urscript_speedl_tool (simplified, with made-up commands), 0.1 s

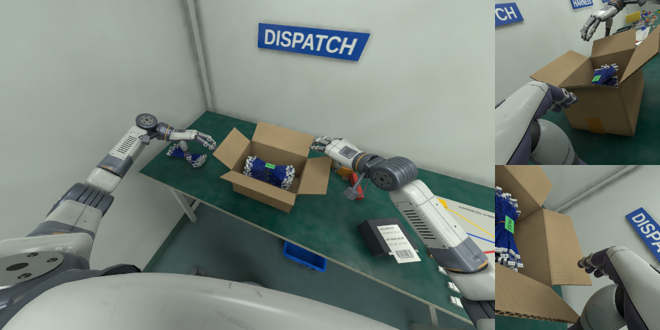R 283 453 412, 2 84 55, -65 -41 64, 96, tips 15 -12 123, 21 106 124, 4 106 125, -13 107 122, -28 104 102. L -188 495 474, 48 85 -23, -87 43 -24, 96, tips 15 12 123, 21 -104 125, 4 -106 125, -12 -107 122, -28 -104 102. Base. Camera 664, 0 77 64, 100 0 0

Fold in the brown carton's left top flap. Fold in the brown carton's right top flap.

right: speedl(in_tool([0.000, 0.000, 0.000, 0.00, 0.00, 0.00]), a=5)
right: rq_move(0)
right: set_thumb([0.000, 0.000, 0.000])
right: set_index([0.000, 0.000, 0.000])
right: set_middle([0.000, 0.000, 0.000])
right: set_ring([0.000, 0.000, 0.000])
right: set_little([0.000, 0.000, 0.000])
left: speedl(in_tool([0.015, -0.027, -0.002, 0.00, 0.00, 0.00]), a=5)
left: rq_move(0)
left: set_thumb([0.000, 0.000, 0.000])
left: set_index([0.000, 0.000, 0.000])
left: set_middle([0.000, 0.000, 0.000])
left: set_ring([0.000, 0.000, 0.000])
left: set_little([0.000, 0.000, 0.000])
set_base([0.000, 0.000, 0.00])
